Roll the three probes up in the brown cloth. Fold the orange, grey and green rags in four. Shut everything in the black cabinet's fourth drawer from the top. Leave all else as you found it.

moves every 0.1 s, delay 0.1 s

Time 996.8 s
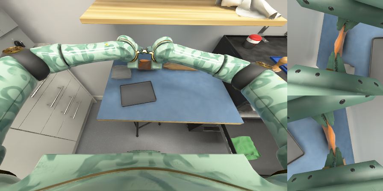C558 R514593368489574566503434575005e585555300 L492592369518574565497566425004e417544303 E500558

R499494499503500500500 L500493499
hold
R500499500
hold
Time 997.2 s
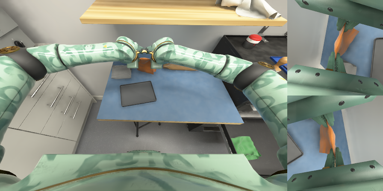C558 R514590368488570570503430571005e586554300 L492589368517570570498571429004e416544303 E500558

hold
hold
hold
hold
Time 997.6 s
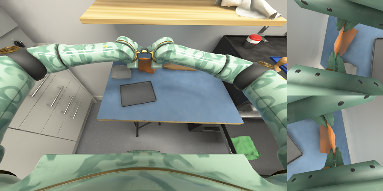C558 R514590368488570570503430571005e586554300 L492589369517570569498571429004e416544303 E500558

hold
hold
hold
R500499498 L500499498
